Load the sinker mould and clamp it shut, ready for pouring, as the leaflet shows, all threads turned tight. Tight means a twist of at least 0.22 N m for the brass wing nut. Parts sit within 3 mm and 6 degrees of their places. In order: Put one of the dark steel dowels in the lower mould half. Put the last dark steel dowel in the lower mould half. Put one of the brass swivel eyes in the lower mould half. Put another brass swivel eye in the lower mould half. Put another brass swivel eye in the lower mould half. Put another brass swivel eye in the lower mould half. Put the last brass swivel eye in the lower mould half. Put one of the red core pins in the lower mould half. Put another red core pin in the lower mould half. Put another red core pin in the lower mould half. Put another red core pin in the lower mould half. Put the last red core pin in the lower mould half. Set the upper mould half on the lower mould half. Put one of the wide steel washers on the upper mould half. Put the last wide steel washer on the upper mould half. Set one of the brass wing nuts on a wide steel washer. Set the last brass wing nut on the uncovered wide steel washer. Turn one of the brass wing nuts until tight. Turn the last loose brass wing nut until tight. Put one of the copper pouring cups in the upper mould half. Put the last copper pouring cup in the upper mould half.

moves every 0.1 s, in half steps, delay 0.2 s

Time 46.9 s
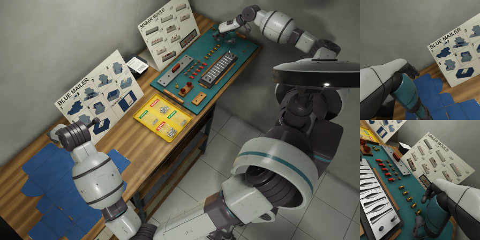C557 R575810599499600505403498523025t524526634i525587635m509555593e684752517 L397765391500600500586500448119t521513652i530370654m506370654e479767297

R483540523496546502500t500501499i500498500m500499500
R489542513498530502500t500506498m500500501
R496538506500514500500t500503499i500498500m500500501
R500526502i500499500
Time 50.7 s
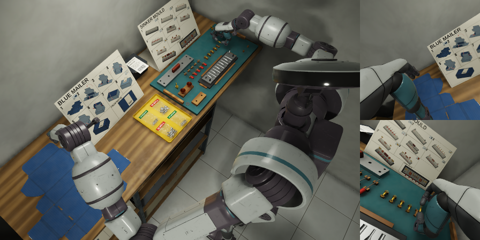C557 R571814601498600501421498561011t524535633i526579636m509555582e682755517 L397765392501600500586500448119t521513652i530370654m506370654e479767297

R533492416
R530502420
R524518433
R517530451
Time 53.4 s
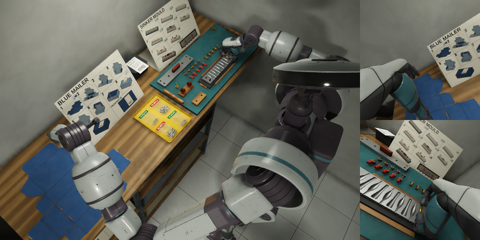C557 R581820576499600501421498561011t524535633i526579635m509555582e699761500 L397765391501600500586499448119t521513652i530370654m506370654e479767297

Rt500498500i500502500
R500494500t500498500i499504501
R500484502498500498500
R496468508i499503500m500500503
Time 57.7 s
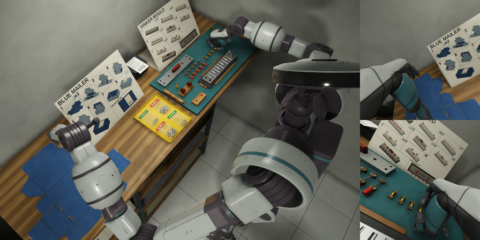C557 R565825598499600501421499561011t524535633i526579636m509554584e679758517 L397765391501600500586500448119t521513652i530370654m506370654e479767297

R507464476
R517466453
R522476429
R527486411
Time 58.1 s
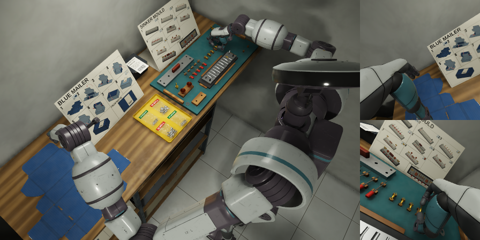C557 R566819596499600501421499561012t524535634i526579636m509555581e682754517 L397765392501600500586500448119t521513652i530370654m506370654e479767297

R529492407
R527498415
R520502431
R512510455
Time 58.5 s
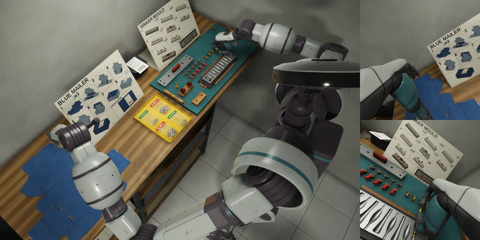C557 R571815579499600501421498561012t524535634i526579636m509555581e694752510 L397765391501600500586500448119t521513652i530370654m506370654e479768297

R505518478
R502516492
R500508498
hold
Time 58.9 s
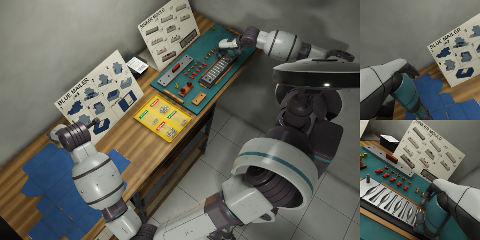C557 R574817568499600501421499561012t524535634i526579636m509555581e699756504 L397765391501600500586500448119t521513652i530370654m506370654e479768297

hold
hold
hold
R500500500
hold
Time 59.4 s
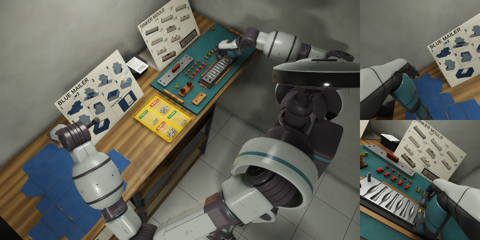C557 R574818568499600501421499561012t524535634i526579636m509555581e699756504 L397765391501600500586500448119t521513652i530370654m506370654e479767297

hold
R500500500500498500500
R500502498500496500500
R500506498
R500510500
R500510500
R498508500
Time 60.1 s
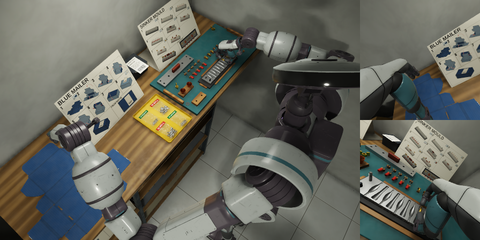C557 R574818568499600501420499560012t524535634i526579636m509555581e699756504 L397765391501600500586500448119t521513652i530370654m506370654e479767297

R500506500
R500504500
hold
R500500500
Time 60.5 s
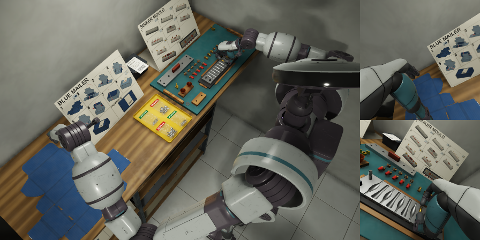C557 R574820568499600501420499560012t524535634i526579636m509555581e699756504 L397765391501600500586500448119t521513652i530370654m506370654e479767297

hold
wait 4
Rt500503499i500498499
R500500500502500500500t500501500i500499500
Rt500499500i500501500
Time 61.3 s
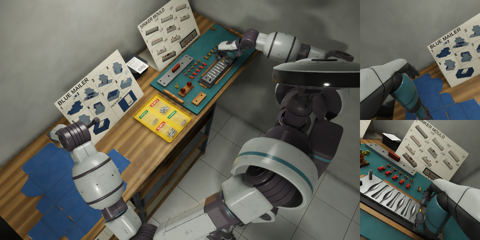C557 R574820568499600501420499560012t524535634i526579636m509555581e699756504 L397765391501600500586500448119t521513652i530370654m506370654e479767297

hold
Rt500498500i500502500
Rt500497500i499505500m500500503
R500492500
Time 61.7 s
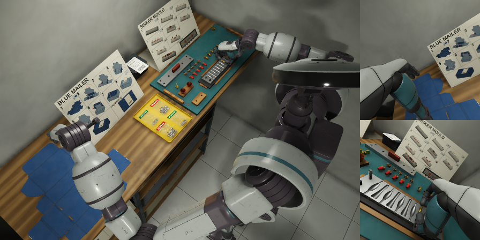C557 R574820568499600502420498560013t524534634i526579636m509555581e699756503 L397765391501600500586500448119t521513652i530370654m506370654e479767297

R498486502498500500500t500499500
R489482519t500501500m500500504
R478484541m500499506
R463492564m500500506
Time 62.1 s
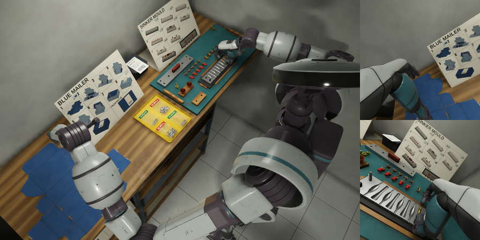C557 R574818568499600501420499560018t524531634i525584636m509555584e699756504 L397765391500600500586500448119t521513652i530370654m506370654e479767297

R454500582m500500505e441466563
R453504584500502500500e439472557
R458508574
R471520547
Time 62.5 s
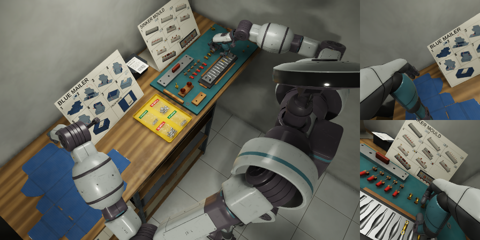C557 R565817583500600500420500560016t524532634i525584636m509554592e690751514 L397765391500600500586499448119t521513652i530370654m506370654e479767297

R487524523
R496520508
R498510504
hold
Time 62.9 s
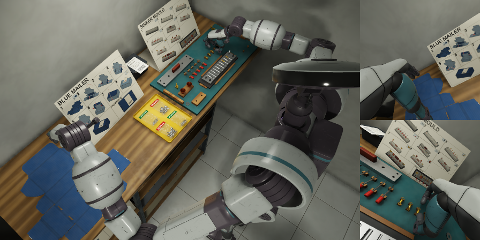C557 R560821591500600500420500561016t524532634i525584636m509554592e680752519 L397765392501600500586499448119t521513652i530370654m506370654e479767297

hold
hold
hold
hold
R500504500
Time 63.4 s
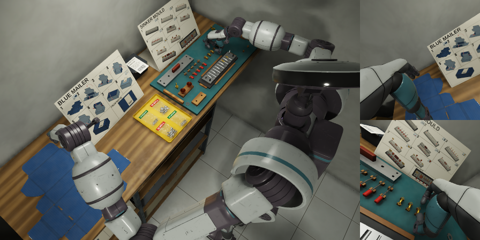C557 R560821592499600500420499561016t524532634i525584636m509554592e679754519 L397765391501600500586500448119t521513652i530370654m506370654e479767297

R500510500502502502500
R500516498
R500520498
R498514500
hold
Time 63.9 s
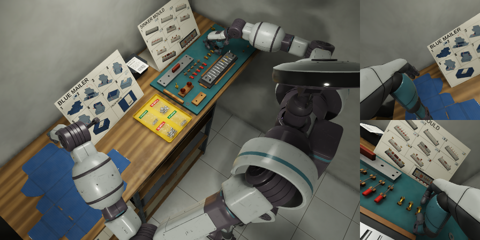C557 R560823592498600501421498561016t524532634i525584636m509554592e680755518 L397765391501600500586500448119t521513652i530370654m506370654e479767297

hold
hold
Rt500502499i500497499
Rt500505500i501494500
hold
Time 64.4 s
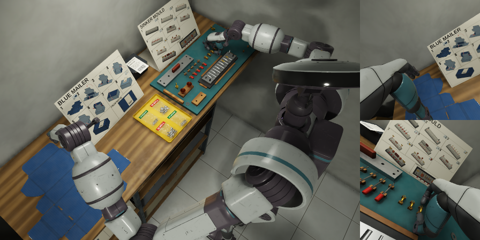C557 R560825592498600501421498561016t524532634i525584636m509554592e679756518 L397765391501600500586500448119t521513652i530370654m506370654e479767297

Rt500503500i501495500
Rt500499499i500498499
Rt500501498i500497498m500500498
Rm500499496
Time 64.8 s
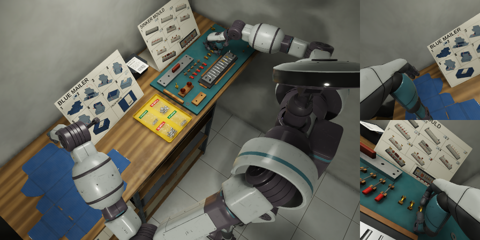C557 R560825592498600501421498561011t524535634i526580636m509554592e679756518 L397765391501600500586500448119t521513652i530370654m506370654e479767297

Rt501504499i501496499
Rm500500496
Rt500503499m500500496
Rm500500496
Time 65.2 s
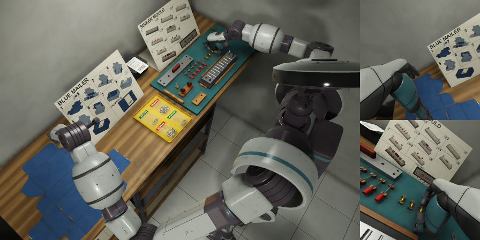C557 R560825592498600501421498561011t524535633i526579636m509553589e679756518 L397765391501600500586500448119t521513652i530370654m506370654e479767297

R500498500i500496498m500500496
R500490500
R502480498m500501497
R503470490
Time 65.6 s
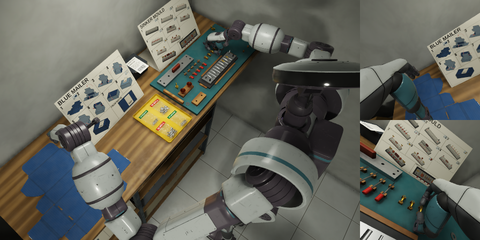C557 R560825592498600501421498561011t524535633i526579636m509554584e679756518 L397765391501600500586500448119t521513652i530370654m506370654e479767297

R505464476
R513468449
R520476425498500498500
R523488407
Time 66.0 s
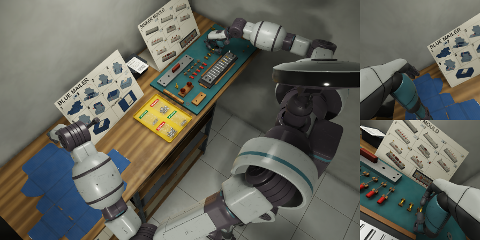C557 R560819589498600502421498561012t524535633i526579636m509555581e682752518 L397765392501600500586500448119t521513652i530370654m506370654e479767297

R523492403
R521498411
R516502425
R511512450
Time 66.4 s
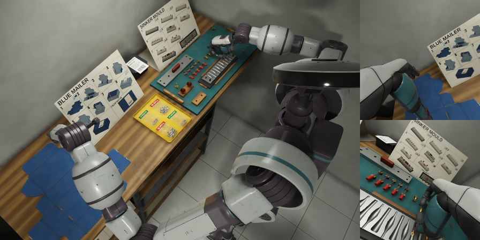C557 R565815571499600501421498561012t524535633i526579636m509555581e693750513 L397765391501600500586500448119t521513652i530370654m506370654e479768297

R505518474
R502514492
R502508498
R500504498
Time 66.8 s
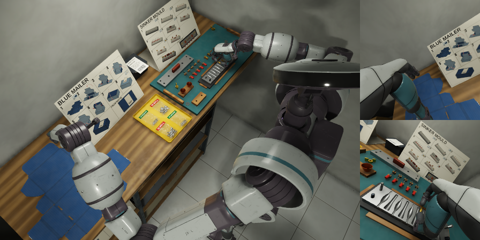C557 R568817560499600501421498561012t524535633i526579636m509555581e698753507 L397765391501600500586500448119t521513652i530370654m506370654e479768297

hold
R500500500
hold
hold
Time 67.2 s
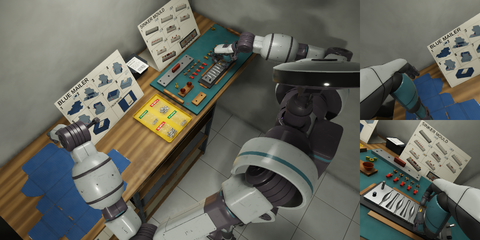C557 R568818559499600501421499561012t524535633i526579636m509555581e698754507 L397765391501600500586500448119t521513652i530370654m506370654e479767297

hold
R500502500500498500500
R498504498500496500500
R498506496
R500508498
R500510500
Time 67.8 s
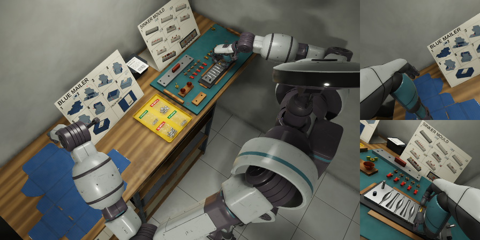C557 R568818559499600501420499560012t524535633i526579636m509555581e698753507 L397765391501600500586500448119t521513652i530370654m506370654e479767297

R500508500
hold
hold
Rm500501500
